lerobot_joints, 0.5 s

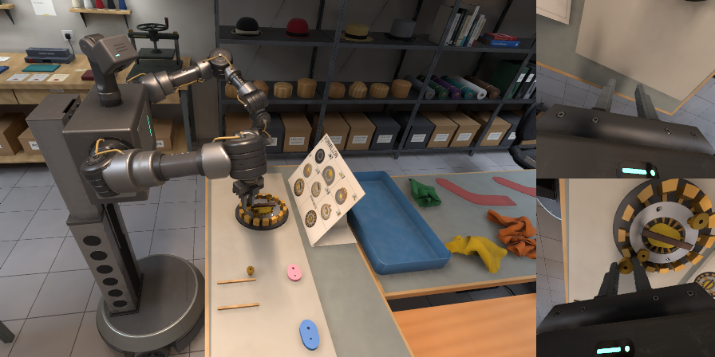R joints 106 18 -113 111 -68 8 -116, 475 -134 122, 0 0 -100, 88 47 0, 24. L joints 109 17 -124 91 -62 18 -98, 569 180 126, 0 0 -100, -99 -17 0, 35. Torso joints 735. Base. Camera 328 -964 904, 20 77 -61, 98 -20 7
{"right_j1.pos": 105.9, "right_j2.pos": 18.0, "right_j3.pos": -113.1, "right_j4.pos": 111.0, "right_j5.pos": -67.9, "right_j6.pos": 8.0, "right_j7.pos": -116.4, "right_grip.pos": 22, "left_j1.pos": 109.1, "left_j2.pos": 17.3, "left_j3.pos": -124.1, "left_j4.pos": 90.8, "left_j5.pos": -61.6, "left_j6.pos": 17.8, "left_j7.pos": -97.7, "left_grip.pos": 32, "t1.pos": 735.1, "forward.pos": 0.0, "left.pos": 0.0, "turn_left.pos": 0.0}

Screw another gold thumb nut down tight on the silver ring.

{"right_j1.pos": 105.2, "right_j2.pos": 3.0, "right_j3.pos": -115.6, "right_j4.pos": 93.0, "right_j5.pos": -64.3, "right_j6.pos": 14.2, "right_j7.pos": -156.7, "right_grip.pos": 15, "left_j1.pos": 109.1, "left_j2.pos": 17.1, "left_j3.pos": -124.0, "left_j4.pos": 90.7, "left_j5.pos": -61.7, "left_j6.pos": 17.9, "left_j7.pos": -97.6, "left_grip.pos": 32, "t1.pos": 735.1, "forward.pos": 0.2, "left.pos": 0.0, "turn_left.pos": 0.0}
